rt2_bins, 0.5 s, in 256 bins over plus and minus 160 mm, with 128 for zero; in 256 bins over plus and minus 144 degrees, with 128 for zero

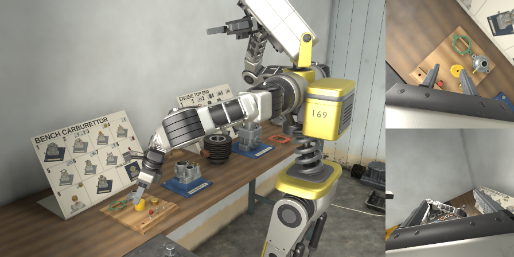R 294 82 1421, 27 96 -7, 95 -27 -15, 110. L 405 417 893, 34 22 -92, 55 -84 0, 50. Base. Camera -371 1106 1482, 58 -75 -33, -79 -61 -2

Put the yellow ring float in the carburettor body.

0 128 128 128 128 128 128 0 133 114 129 128 128 128 140 128 128 128
